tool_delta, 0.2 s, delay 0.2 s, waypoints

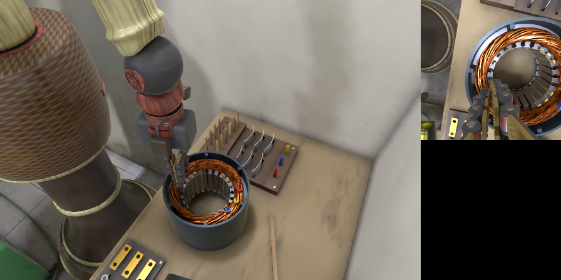R -90 507 340, 0 100 0, 97 0 -25, 2. Camera 684, -3 76 65, 100 4 0

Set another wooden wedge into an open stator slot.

R500498524500500501498
